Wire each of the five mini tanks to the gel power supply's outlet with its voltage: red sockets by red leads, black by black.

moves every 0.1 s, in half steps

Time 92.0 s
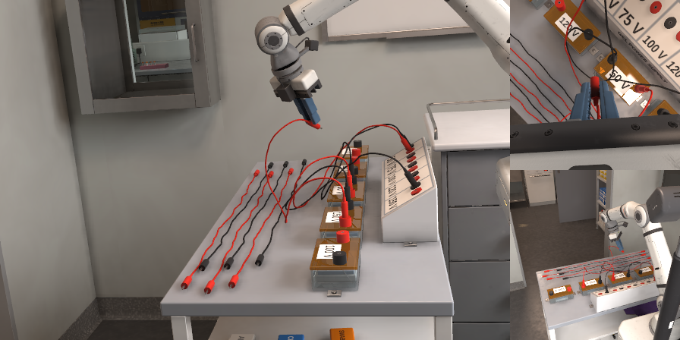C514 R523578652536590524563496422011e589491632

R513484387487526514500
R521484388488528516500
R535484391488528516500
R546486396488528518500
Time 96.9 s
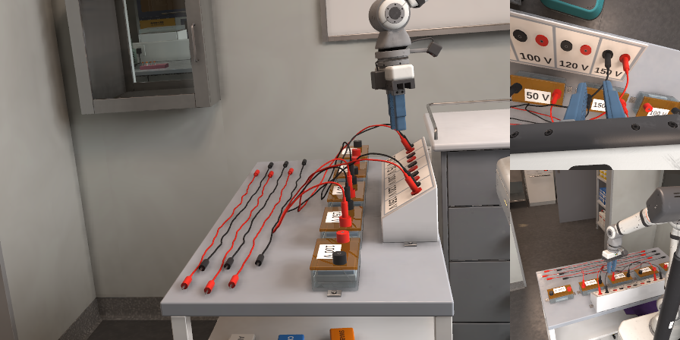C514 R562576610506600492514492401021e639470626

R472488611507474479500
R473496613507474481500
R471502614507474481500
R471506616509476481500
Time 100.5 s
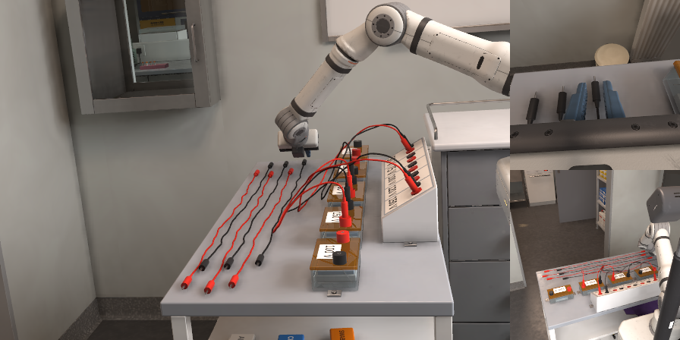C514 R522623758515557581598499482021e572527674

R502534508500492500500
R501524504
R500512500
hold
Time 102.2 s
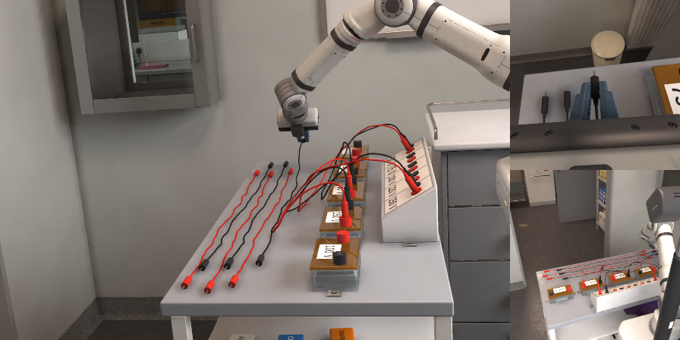C514 R522607753517570569597499477011e578516672

R506430463467516509500
R509438458467516509500
R512446453466516511500
R515454448466516511500
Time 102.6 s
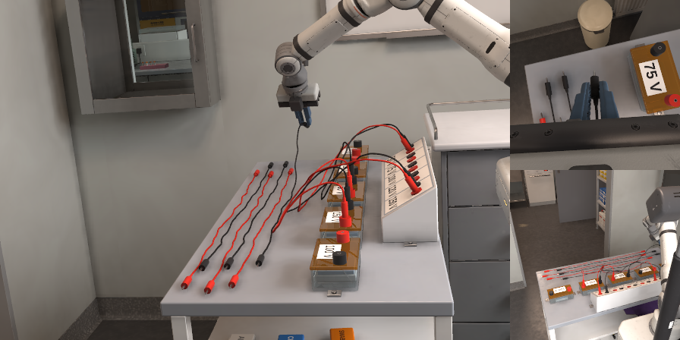C514 R524595743518586548594500466011e585506670

R518462443468516513500
R521468438468516513500
R525474433469516515500
R527478431469516515500
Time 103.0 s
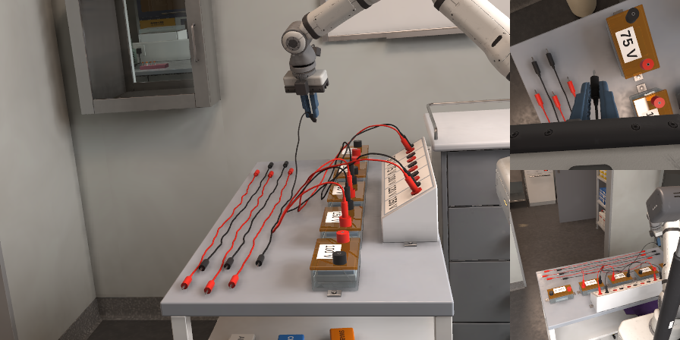C514 R529589730513596526590500456011e592498667

R529484426469516515500
R529488424469516517500
R530490421470516519500
R532490421472516518500
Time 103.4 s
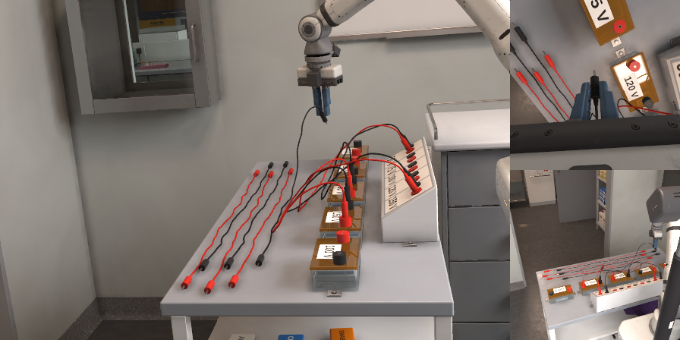C514 R535586714503600504584500446011e601489663

R531490423472516518500
R529490424472516520500
R529492424472516520500
R529494424473516522500
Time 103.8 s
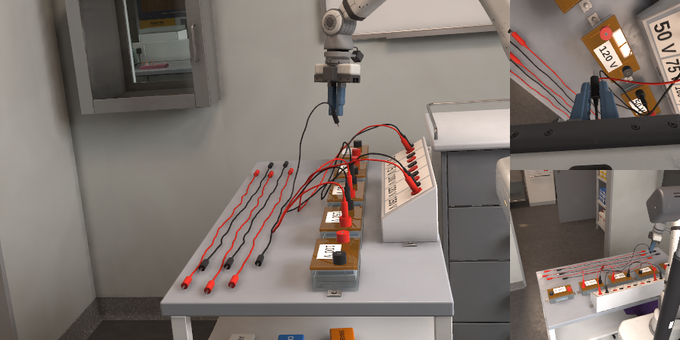C514 R541584698488598485577499436011e612482658

R526500429473516522500
R525504433473514524500
R521514438475514523500
R518528445478516525500
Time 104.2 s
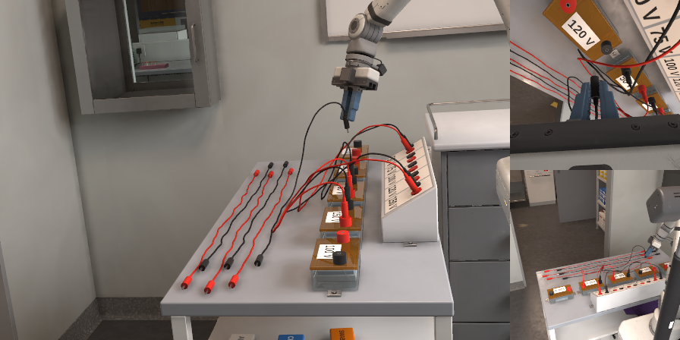C514 R546586685470590470570499428011e620477654

R513554455479514522500
R508574469481512520500
R504574482487508514500
R502560491
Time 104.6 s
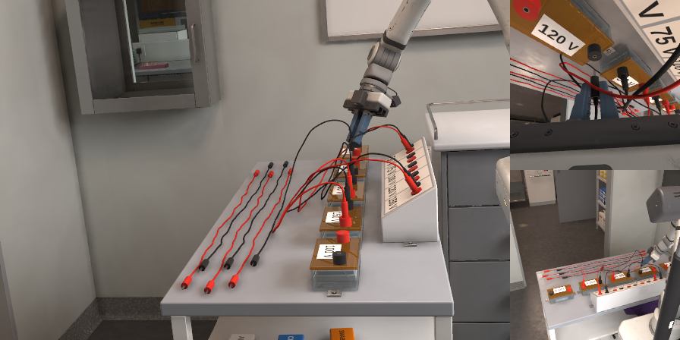C514 R548600679456582463564499423011e618480659

R503532495499502502500
R502512499
hold
hold
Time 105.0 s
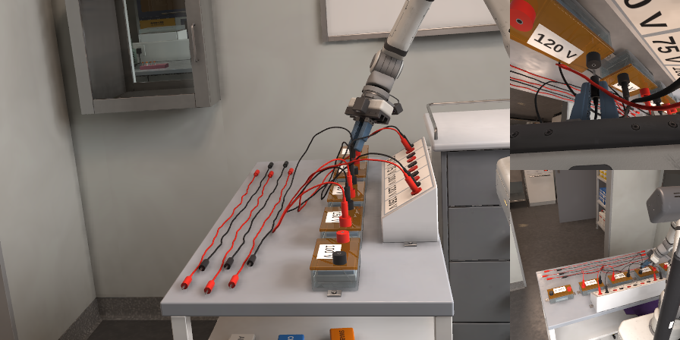C514 R548603678456581463564499423011e616481661

hold
hold
hold
hold
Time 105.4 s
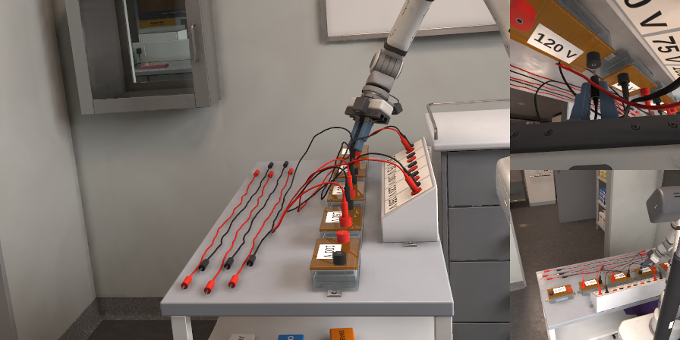C514 R548603678456581463564499423011e616481661

hold
R498508499
R498516499
R498520499
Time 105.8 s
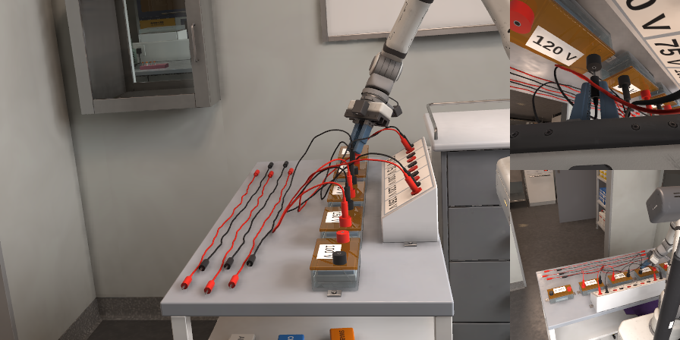C514 R548605678456581463564499423011e615482662

R500518500
R500518500
R500518500
R500518500
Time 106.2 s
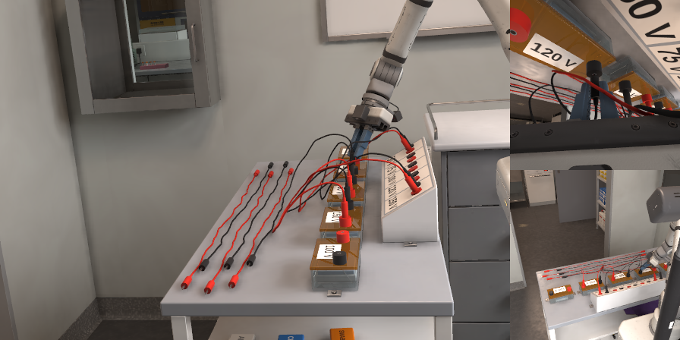C514 R548608678455581462564499423011e613483664

R500518500
R500524500
R498526501
R498524501
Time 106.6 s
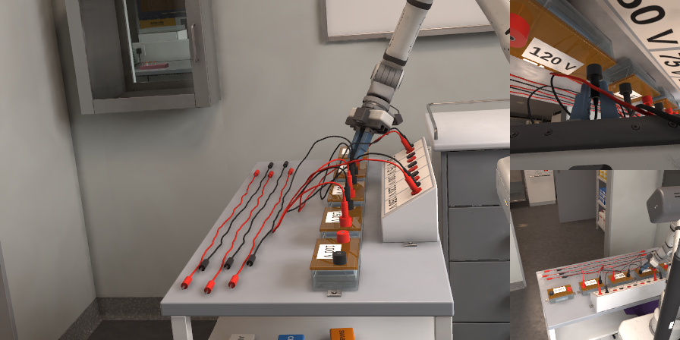C514 R548609678454580461564499423011e612484665

hold
hold
R498510501
R500504500503500497510
R500502500
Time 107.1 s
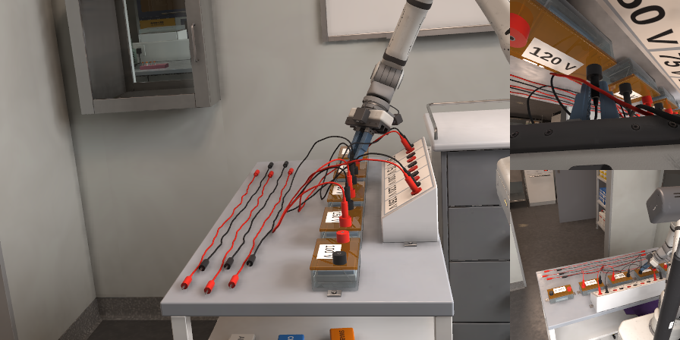C514 R548609678455581462564499423011e612484665

hold
hold
hold
hold
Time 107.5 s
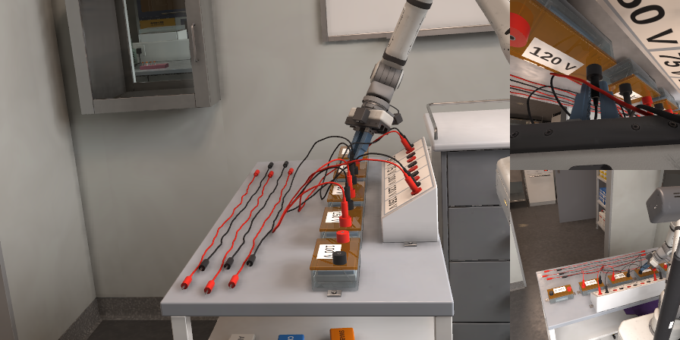C514 R548609678455581462564499423011e612484665

hold
hold
hold
hold
R508478506
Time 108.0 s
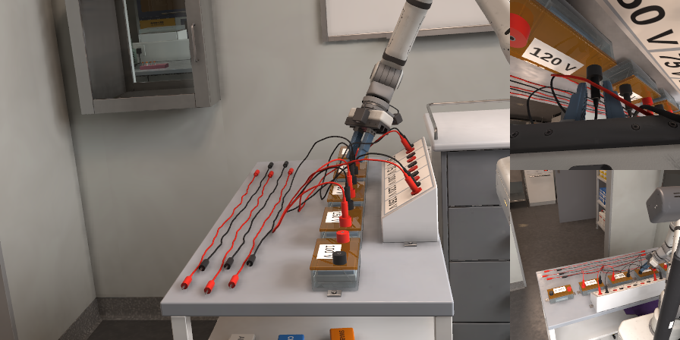C514 R548609678456581463564499423021e612484664

R513452511501504498500
R515426508504514493500
R506414500509522487500
R497414490510528485500
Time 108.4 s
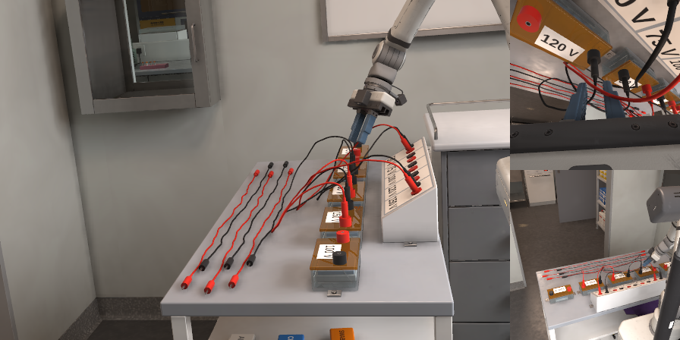C514 R550596680457585469557499418021e622477655

R489424484510530483500
R484438479509532481500
R479448475507532481500
R475458469507534481500
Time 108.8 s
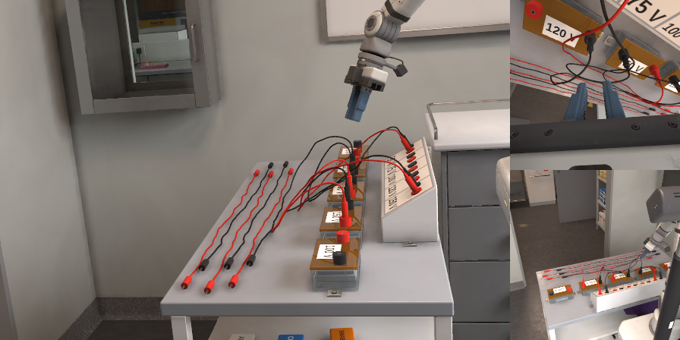C514 R547582676463592485537499407021e630472642

R474468466505534480500
R472476460503532481500
R469482457502532479500
R468488453502534479500
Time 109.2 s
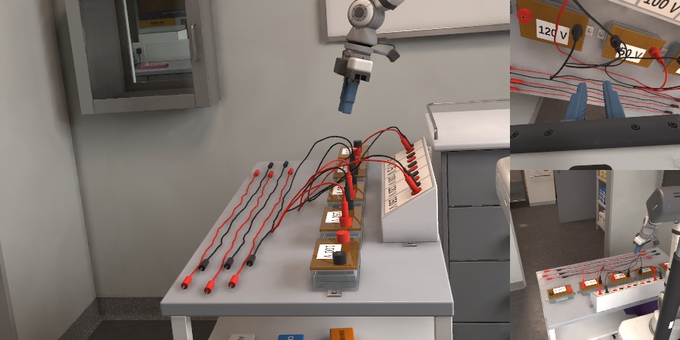C514 R542577669473596495518500402021e630472638

R467494449501534479500
R466500445499532480500
R464502444499532480500
R461504442497534480500
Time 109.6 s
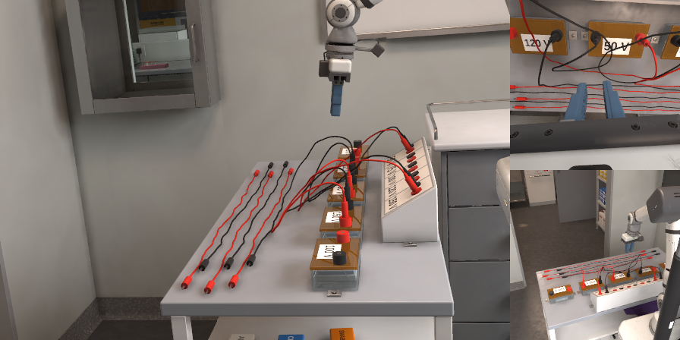C514 R535576657490599501492501400021e621474636

R463506442495534481500
R463506442494532479500
R463506440492532479500
R460504438493532481500
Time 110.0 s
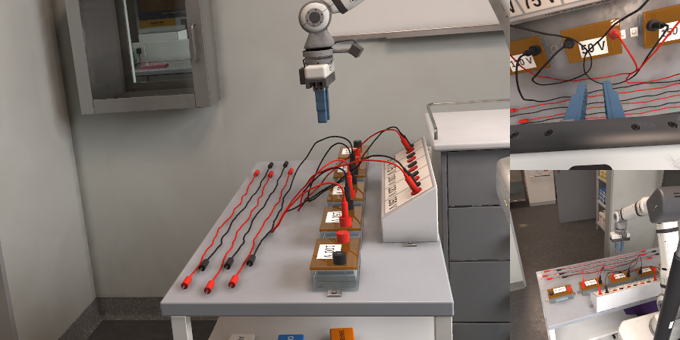C514 R527577644505600499468501405021e608479634

R462504438491532482500
R462504438489532482500
R462504438489532482500
R460504438487532483500
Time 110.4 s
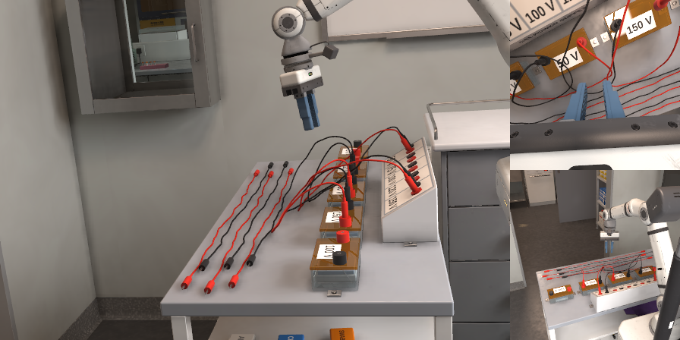C514 R520578633516598492449501414021e596485631

R462504436488532485500
R460504436486532485500
R460502436486532485500
R458502437484532486500
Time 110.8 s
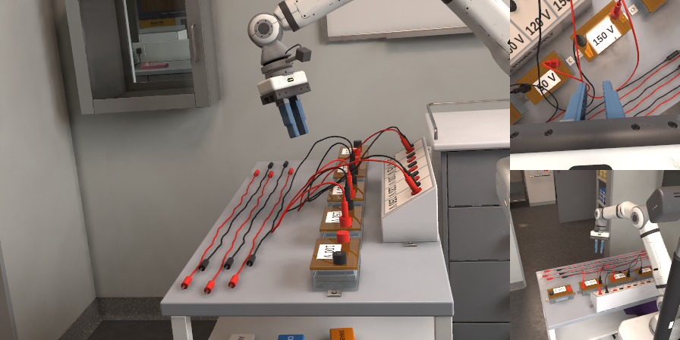C514 R511578618524594477429501430021e585493629

R458504437482532488500
R460506436482532488500
R460508438483532490500
R461510440481532491500
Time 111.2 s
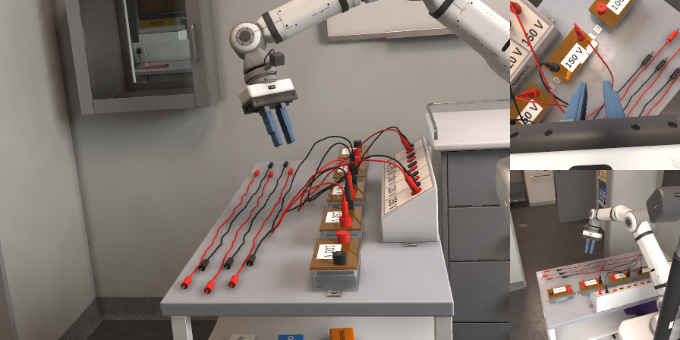C514 R502580604525588461415501448021e577501628

R461514442481532491500
R462520446479532493500
R463526448480532495500
R466530453480534495500
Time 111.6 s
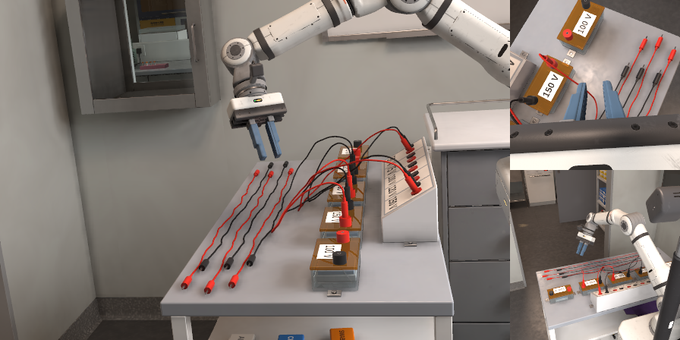C514 R494584593519580444405501469021e572507627

R468538457480534495500
R469544461479532498500
R472552464479532499500
R473558468479532499500
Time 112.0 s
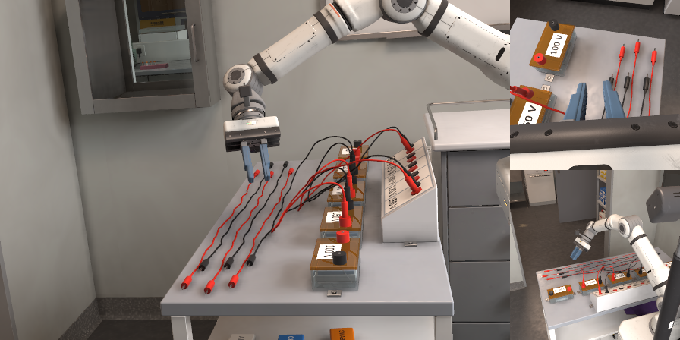C514 R488593584506571430400501492021e569511627

R475566469479532499500
R476578471480532501500
R479584475482528503500
R485576483488518503500
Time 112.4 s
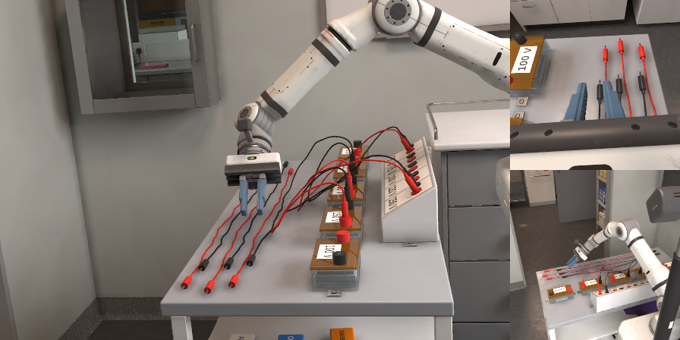C514 R483609578490560421401501514021e564518626

R494562491494510502500
R499534496
hold
R500500500
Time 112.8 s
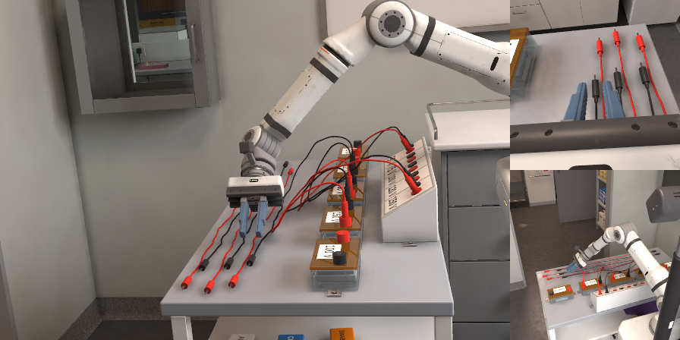C514 R482617576486558420402501518021e562523626

hold
R499502498
R499512488
R498524478498502501500
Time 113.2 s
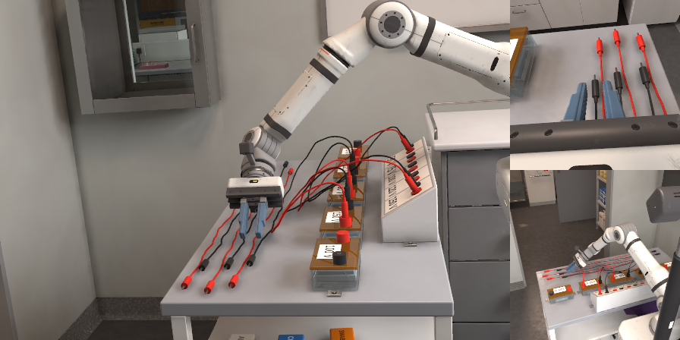C514 R482618576486558420402501518021e561524625

R498536476
R497538482
R500534492501500502500
R501524498
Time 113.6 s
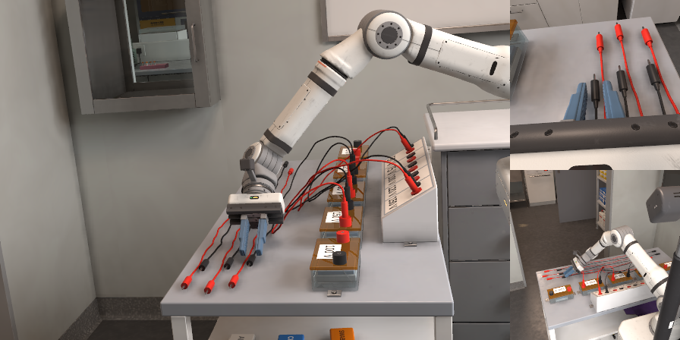C514 R482626572485557419402501519021e559529623

R502512499
hold
hold
R500500500500500500479
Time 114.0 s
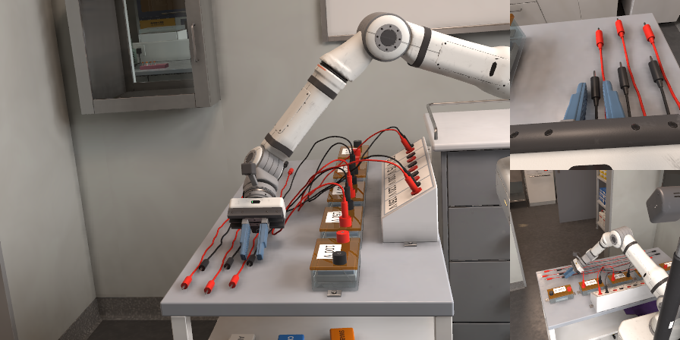C514 R482627572485557419402500519021e559529623

hold
hold
hold
hold
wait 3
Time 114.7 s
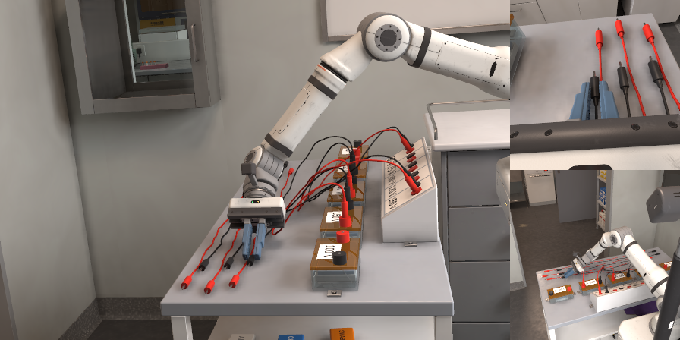C514 R482627572485557419402500519011e559529623

R503476503
R504450507502496499500
R512422515508488498500
R518408522514482496500
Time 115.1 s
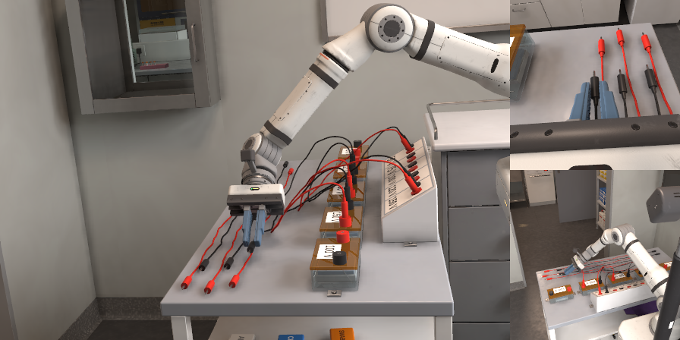C514 R483618573488559420401500515011e561524624

R526402528516476498500
R531404531518470499500
R535414536521468501500
R538422541523468500500
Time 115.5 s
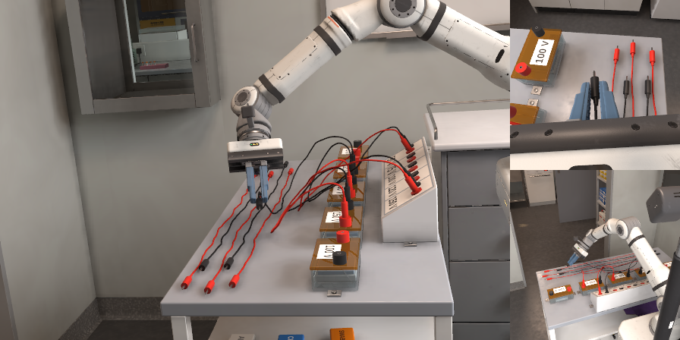C514 R488601579501567426400500499011e568512625

R546432548521468501500
R552440552521466502500
R555450558522466504500
R559456563520468505500
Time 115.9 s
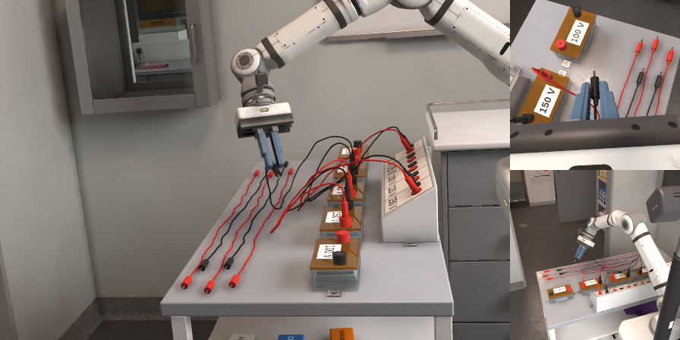C514 R498586591516580442404500473011e575503627

R564462568520468505500
R569466570521468507500
R572470565519466509500
R574474559519466509500
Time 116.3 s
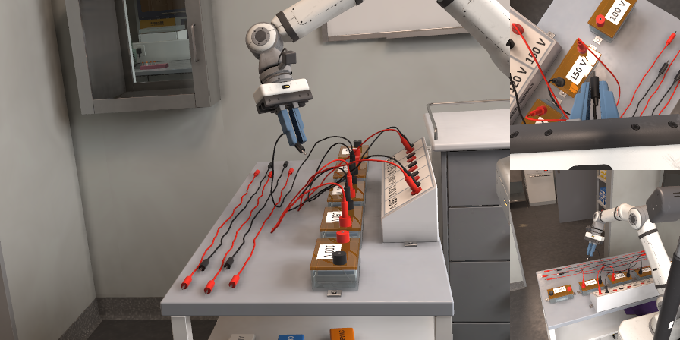C514 R512579605523588458412500452011e586493629

R578478551519468509500
R582480544518468512500
R586482535516468514500
R588484528516468514500
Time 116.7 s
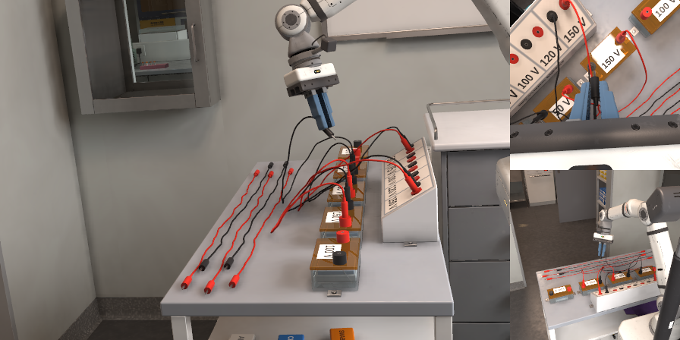C514 R529574615522594474425500433011e601482629

R593486520516468514500
R595488513514466515500
R594492510514468515500
R591496506512468515500
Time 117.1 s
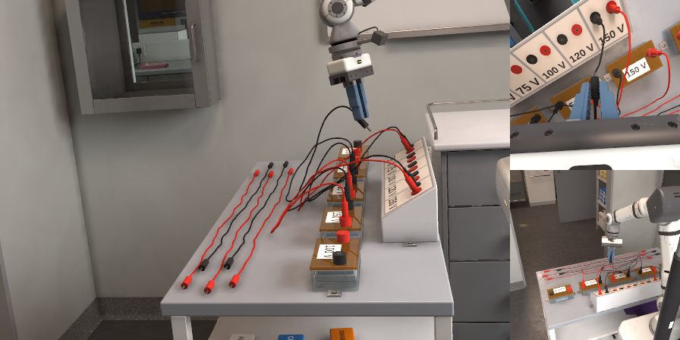C514 R545572618517598487441500419011e622473627

R586504505511468518500
R580510505511468518500
R568524506509468518500
R553542504507470519500
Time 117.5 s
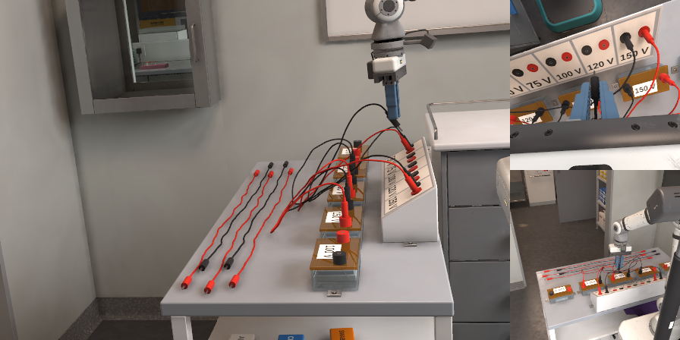C514 R564574620504600499464500407011e643469628

R532570504507472517500
R513588503504474515500
R499584502503482510500
R495564504502492506500
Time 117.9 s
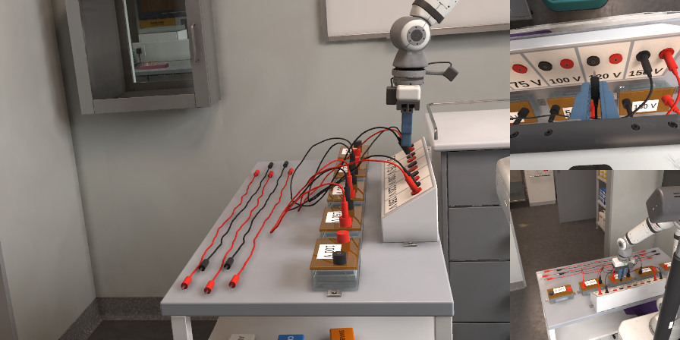C514 R569589621494600501480500402011e642469627

R496534501
hold
R500500500
hold
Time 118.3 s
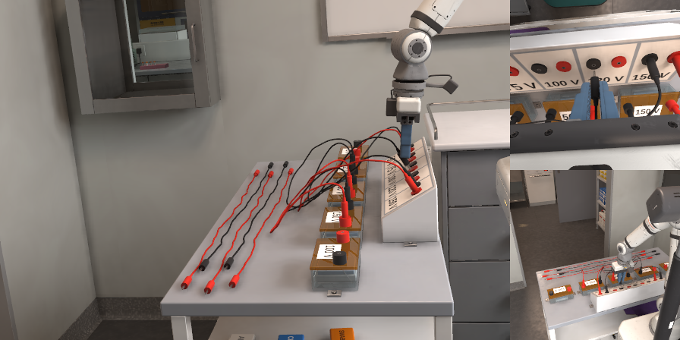C514 R568595621492600502482500402011e638470627

hold
hold
R504506499
R506512498
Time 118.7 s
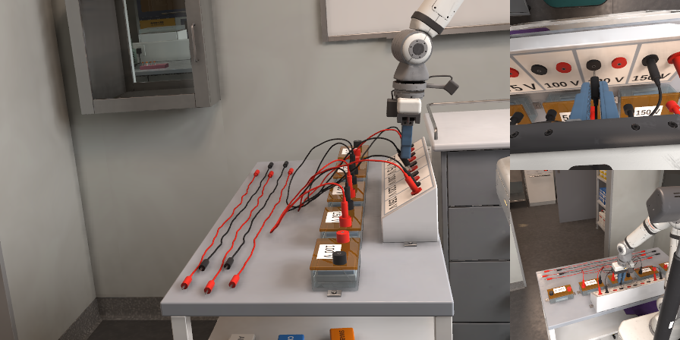C514 R568595621492600501482500402011e638470627

R508516500
R508516500
R510516497
R510514497
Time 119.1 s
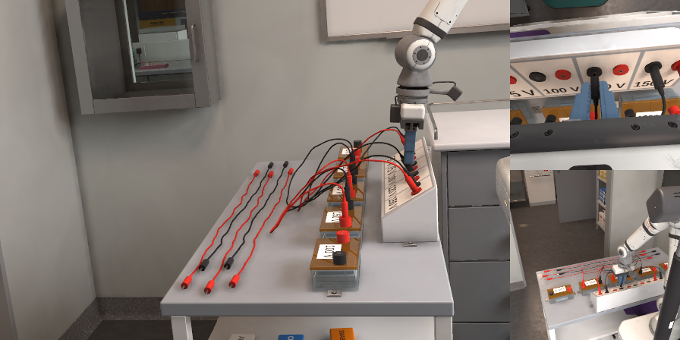C514 R570599621492600502482500402011e636470627

R510514497
R510516497
R512518497
R512518497
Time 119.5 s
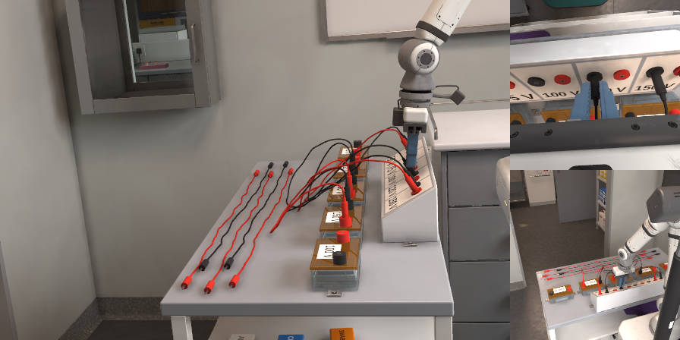C514 R571600620491600502482500402011e636470626

R510516497
hold
hold
R506510498
R504504499499500496510
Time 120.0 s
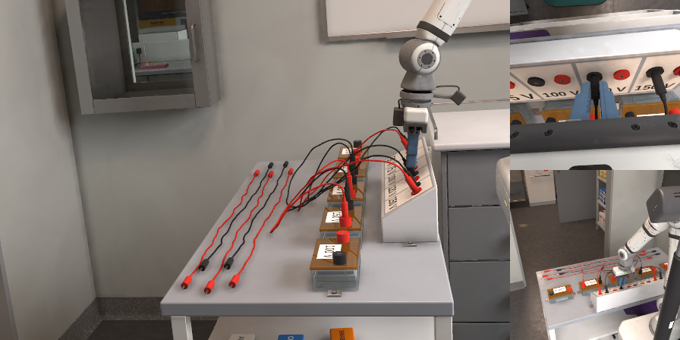C514 R571600620490600502482500402011e636470626

R502502499
hold
hold
hold
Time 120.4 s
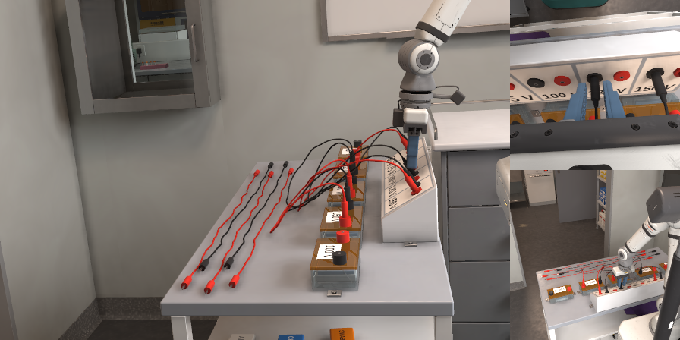C514 R571601620492600502482500402021e635470626

hold
R502476501
R503450503499498498500
R497424513498494494500
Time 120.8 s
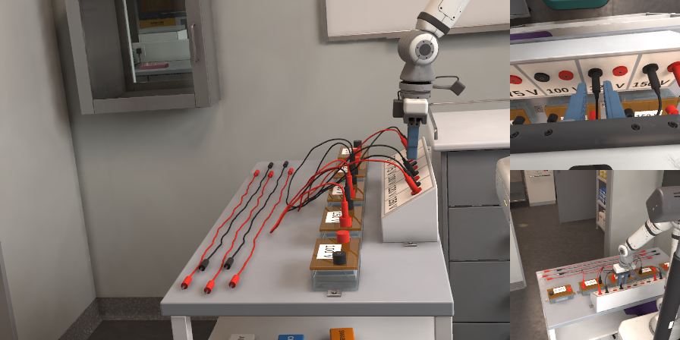C514 R572594621493600501483500402021e640470627

R488412526499488490500
R477418544498480486500
R470432558499472482500
R462456573500470477500
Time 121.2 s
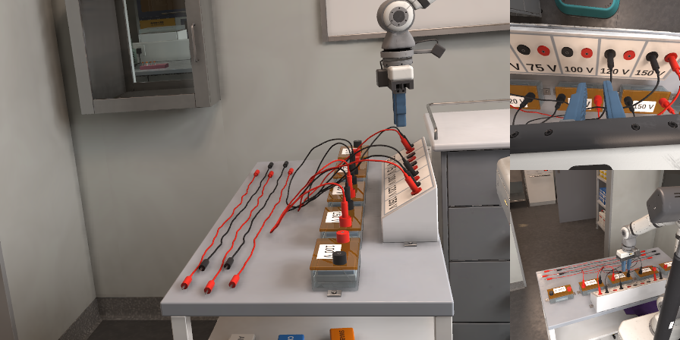C514 R567578631503600500498500400021e645469628

R456476581500470477500
R451490588502470477500
R452496592504468478500
R451502592504468478500
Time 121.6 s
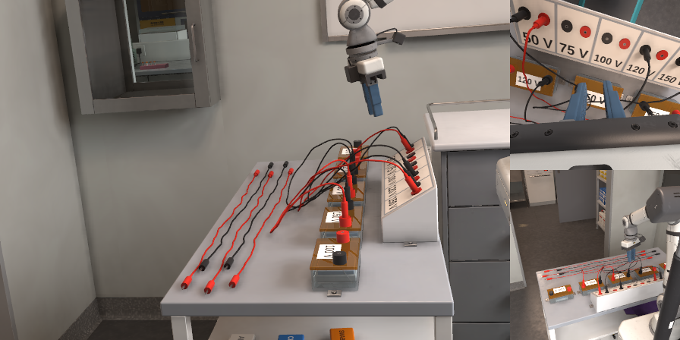C514 R557576649520598503521499402021e628472632

R449506595507470479500
R448506597509470479500
R448506597509468481500
R447506595509468481500
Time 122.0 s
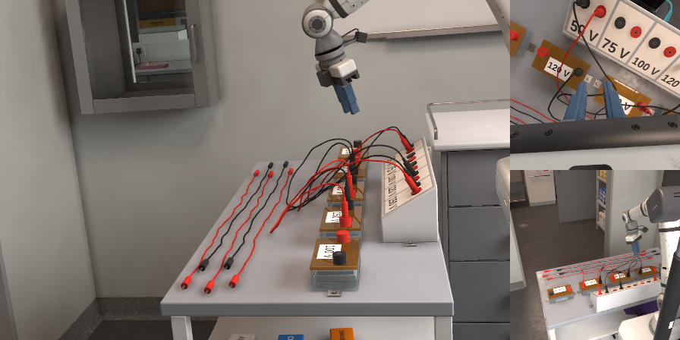C514 R545577668532594513542499409021e609479639

R450506597511470480500
R448506597514470482500
R446506598514468482500
R445506596514468484500
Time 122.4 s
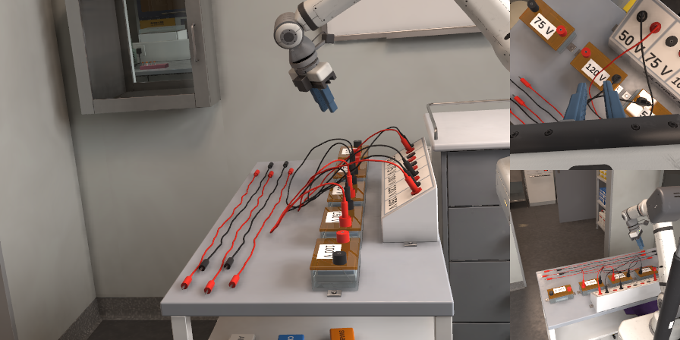C514 R534578689540587529560498420021e594488645

R445506596514468484500
R447510595517468485500
R446516591517468487500
R449526586519468486500
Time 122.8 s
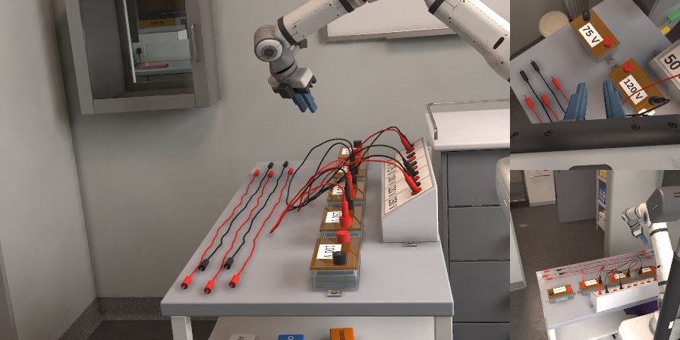C514 R523580708541579546576498435021e583499651

R452534582519468486500
R455548572520468488500
R460560565520468490500
R463576556521468492500
